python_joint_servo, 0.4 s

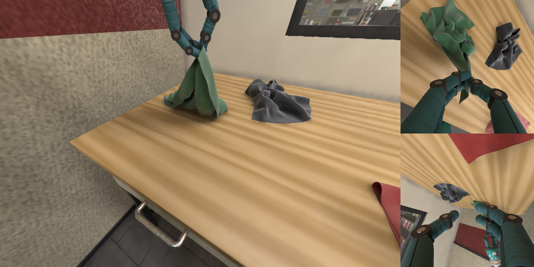R joints 14 28 19 134 68 -93 -131, 401 -223 992, 54 61 -58, -84 46 -29, 30, tips 0 -24 145, 12 23 146, -12 23 146. L joints 87 73 -71 121 -100 72 17, 465 191 1016, 37 -12 -92, 54 -78 32, 0, tips 0 4 146, 12 -1 147, -12 -9 149. Torso joints 487. Base. Head 28 40. Camera 183 40 1054, 68 36 -64, 47 -88 0
right.servo_j([0.245, 0.485, 0.332, 2.331, 1.188, -1.623, -2.281])
right.gripper.move(0.030)
right.move_thumb(0.000, -0.024, 0.145)
right.move_index(0.012, 0.023, 0.146)
right.move_middle(-0.012, 0.023, 0.146)
left.servo_j([1.519, 1.282, -1.244, 2.112, -1.745, 1.253, 0.298])
left.gripper.move(0.000)
left.move_thumb(0.000, 0.004, 0.146)
left.move_index(0.012, -0.001, 0.147)
left.move_middle(-0.012, -0.009, 0.149)
torso.move(0.487)
base.move(0.000, 0.000, 0.000)
head.move(0.489, 0.699)

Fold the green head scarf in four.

right.servo_j([0.222, 0.449, 0.337, 2.336, 1.195, -1.590, -2.281])
left.servo_j([1.525, 1.351, -1.132, 2.040, -1.481, 1.210, 0.289])
left.move_thumb(0.000, -0.004, 0.142)
left.move_index(0.012, 0.004, 0.144)
left.move_middle(-0.012, 0.004, 0.144)
